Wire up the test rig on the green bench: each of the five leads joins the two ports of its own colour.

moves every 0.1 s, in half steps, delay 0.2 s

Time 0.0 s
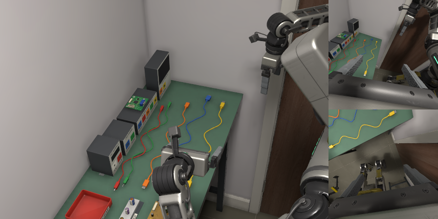C541 R579701504500600500554500584110e649648519 L512689425536543583593492464110e512721338

hold
R500494500 L500494500
R500482500e500482500 L500482500e500482500
R500464500e500464500 L500466500e500466500
R500452500e500454500 L500452500e499454502
R500446500e501454498 L500446500e497450503
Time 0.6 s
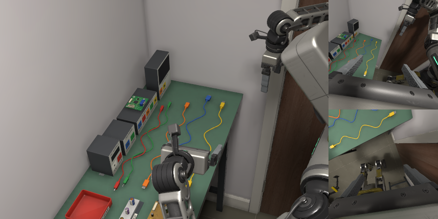C541 R579696504500600500554500584110e649644519 L512685425536543583593492464110e512717338

R500452500e501456498 L500452500e497454501
R500460500e500458500 L500460500e500458500
R500462500e500458500 L500462500e501460498
R500470500e499462502 L500468500e503464497
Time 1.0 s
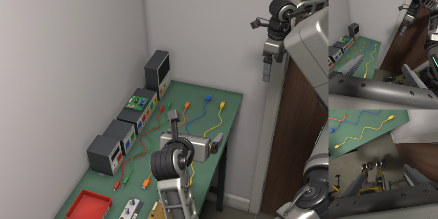C541 R579686504500600500554500584110e649635519 L512674425536543583593492464110e512707338

R500484500e499474504 L500484500e506478496
hold
hold
hold
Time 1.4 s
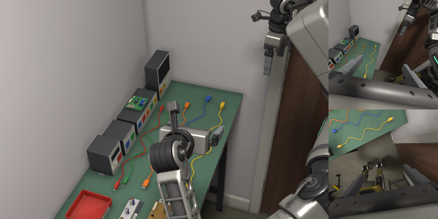C541 R579682504500600500554500584110e649629520 L512670425536543583593492464110e513702338

L500498500
hold
B500500505
B500500514
B500500526
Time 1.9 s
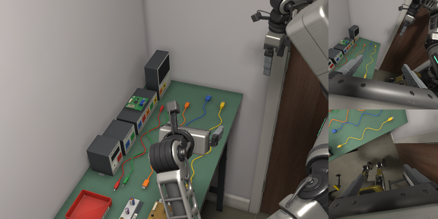C541 R578682504500600500554500584110e649629520 L512670425536543583593492464110e513702337

L499500497 B500500537
R499500497 B500500548
B500500557
R498500499 L501500498 B500500565
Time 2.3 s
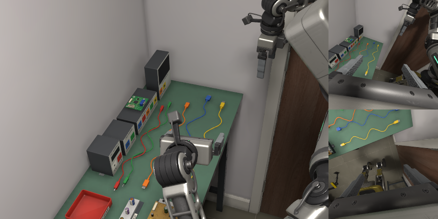C541 R569682500500600500545500589110e637629523 L511670413527543586596492474110e521702327

B500500570
B500500575
B500500577
B500500578
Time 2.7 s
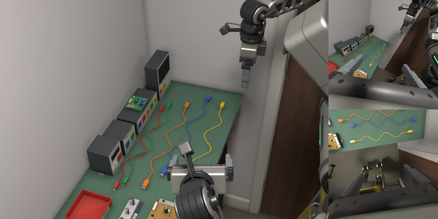C541 R551682488500600500525500597110e613629524 L512670391508543590600492495110e541702309

B500500577
B500500574
B500500569
B500500562
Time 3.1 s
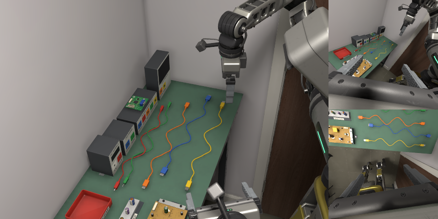C541 R535682471500600500502500600110e587629521 L520670368487543590598492518110e566702294

B500500554
B500500544
B500500534
L499500502 B500500523
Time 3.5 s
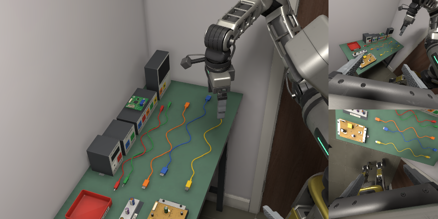C541 R526682456500600500485500599110e568629514 L528670352472543586594492534110e586702288

R501500503 B500500511
B504500497
L499500502 B512500482
B523499467
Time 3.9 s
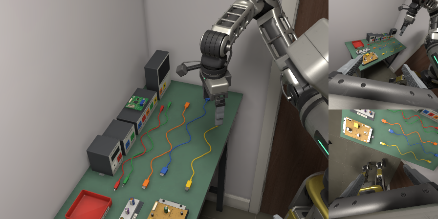C541 R524682453500600500482500598110e564629513 L530670349469543585592492538110e590702287

R496502500 L493502502 B534499453
B543498441
R499500502 B548497433
L497500501 B550497430
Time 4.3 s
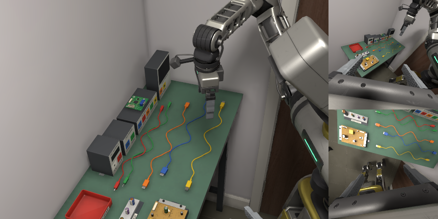C541 R517682463500600500495500600110e565629517 L509670359480543588596492525110e561702289

B550497430
B547497433
B542497441
B534498452
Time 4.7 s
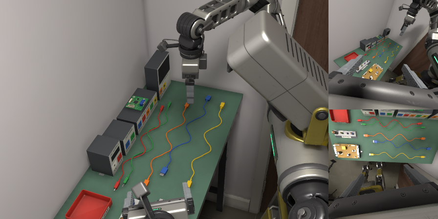C541 R509682481500600500516500599110e567629523 L479670381500543590600492504110e515702302

R502500501 L504498500 B524499465
B513500480
R503498497
R501498496 L504498495
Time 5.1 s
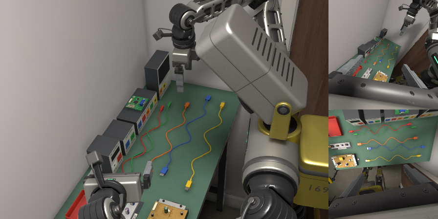C541 R506682491500600500527500596110e569629527 L465670396510543590599492493110e492702312

hold
hold
hold
hold
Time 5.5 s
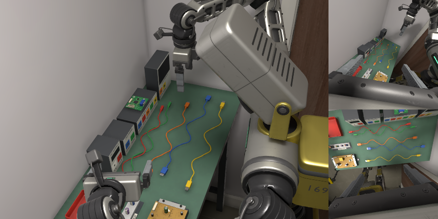C541 R506682491500600500527500596110e569629526 L466670395510543590599492493110e493702312

L500500500
hold
hold
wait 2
R499504497496506500500
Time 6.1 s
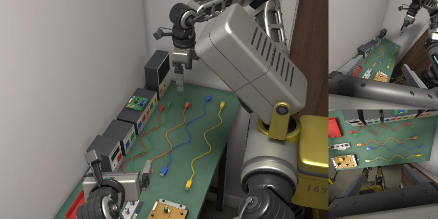C541 R506682491500600500527500596110e569629526 L466670395510543590599492493110e493702312

R498508495487518499500e509504504
R497514490477532500500e517508506
R494516489466544500500e522512511
R491516486458556497500e527516515
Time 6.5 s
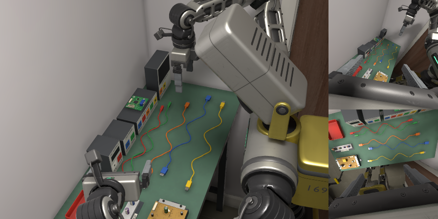C541 R505683489499600490539509592110e570630527 L466670395510543590599492493110e492702312

R482514485451568494500e528520515
R475510488443578491500e533526515
R465506495439584487500e534530517
R458502503436588484500e534532517
